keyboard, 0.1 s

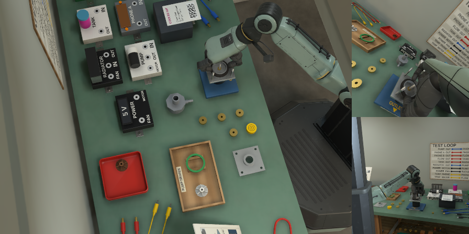R 149 1514 734, 0 100 0, -98 0 -18, 31, tips 21 21 131, 22 90 131, 8 52 83, -13 49 74. Base. Camera 1591, 1 94 35, 100 -1 0

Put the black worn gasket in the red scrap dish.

> r1 x15
